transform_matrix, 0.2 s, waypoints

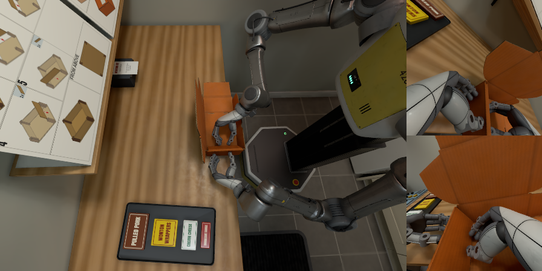R 528 58 35, 1 71 -70, 96 -20 -18, 21, tips 16 32 134, 25 69 135, 6 70 135, -11 69 131. L 546 129 66, -9 -96 -27, -88 -5 47, 47, tips 13 -19 134, 25 -84 136, 7 -82 136, -12 -83 131. Base. Camera 654 307 814, -4 -34 -94, -100 5 3
right matrix: 0.266 0.964 0.015 0.528 0.673 -0.197 0.713 0.058 0.690 -0.180 -0.701 0.035; gripper: 0.021; thumb: 0.016 0.032 0.134; index: 0.025 0.069 0.135; middle: 0.006 0.070 0.135; ring: -0.011 0.069 0.131
left matrix: 0.460 -0.883 -0.094 0.546 -0.282 -0.045 -0.958 0.129 0.842 0.467 -0.269 0.066; gripper: 0.047; thumb: 0.013 -0.019 0.134; index: 0.025 -0.084 0.136; middle: 0.007 -0.082 0.136; ring: -0.012 -0.083 0.131
base: 0.000 0.000 0.000

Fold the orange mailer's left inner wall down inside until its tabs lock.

right matrix: 0.271 0.962 0.012 0.528 0.671 -0.198 0.714 0.060 0.690 -0.186 -0.700 0.033; thumb: 0.015 0.033 0.134; index: 0.025 0.070 0.135; ring: -0.012 0.072 0.132
left matrix: 0.379 -0.925 0.032 0.556 -0.250 -0.136 -0.959 0.129 0.891 0.355 -0.283 0.064; gripper: 0.052; thumb: 0.014 -0.018 0.134; index: 0.026 -0.087 0.135; middle: 0.007 -0.084 0.136; ring: -0.012 -0.084 0.131
